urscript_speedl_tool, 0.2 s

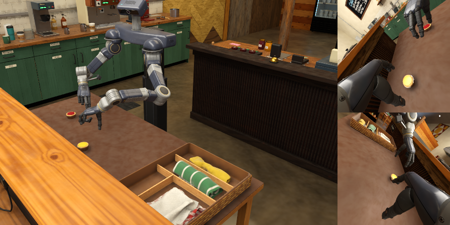R -498 808 1706, 1 99 -16, 29 -16 -94, 90, tips 15 -7 124, 23 95 127, 6 100 125, -10 40 66, -21 39 59. L -425 802 1469, -20 98 -4, 94 19 -28, 90, tips 15 6 124, 24 -99 125, 6 -100 125, -10 -40 66, -22 -39 60. Base. Camera 964, 0 44 90, 100 0 0

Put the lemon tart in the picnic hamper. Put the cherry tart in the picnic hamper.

speedl(in_tool([-0.080, -0.145, 0.004, 0.09, -0.04, 0.66]), a=5) # right
rq_move(22) # right
set_thumb([0.000, 0.000, 0.000]) # right
set_index([0.000, 0.000, 0.000]) # right
set_middle([0.000, 0.000, 0.000]) # right
set_ring([0.000, 0.000, 0.000]) # right
set_little([0.000, 0.000, 0.000]) # right
speedl(in_tool([-0.004, -0.033, 0.036, -0.15, 0.01, -0.62]), a=5) # left
rq_move(17) # left
set_thumb([0.000, 0.000, 0.000]) # left
set_index([0.000, 0.000, 0.000]) # left
set_middle([0.000, 0.000, 0.000]) # left
set_ring([0.000, 0.000, 0.000]) # left
set_little([0.000, 0.000, 0.000]) # left
set_base([0.000, 0.000, 0.00])
